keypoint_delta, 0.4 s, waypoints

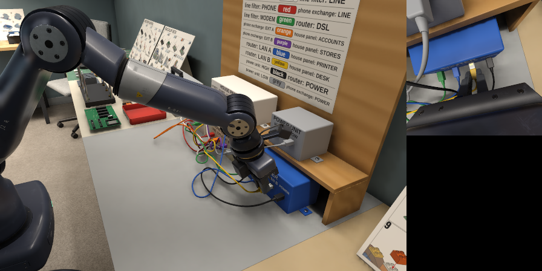R 147 431 541, 36 92 19, 45 1 -89, 13. Base. Camera 486, 0 48 88, 100 -1 0

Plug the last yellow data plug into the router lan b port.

R509501504505499488494499511 B500500500
